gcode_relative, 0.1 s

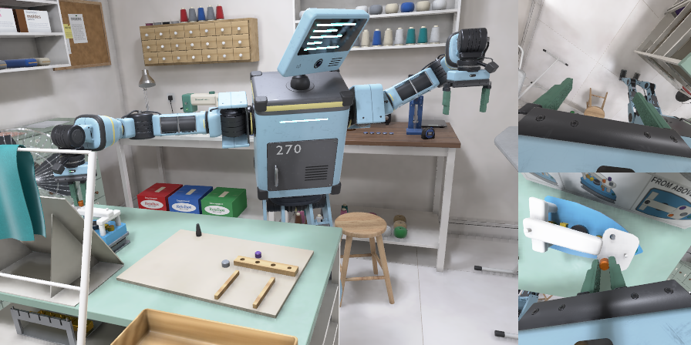R 333 -740 1020, 1 -1 -100, 9 -100 1, 17. L 315 485 1226, 0 0 -100, 0 -100 0, 110. Base. Camera 1521 -241 1460, -95 5 -31, 7 100 -5

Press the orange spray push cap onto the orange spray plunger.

T1 G91 G1 X0.4 Y0.6 Z0.0 A0.3 B-0.2 C0.0 S26.5
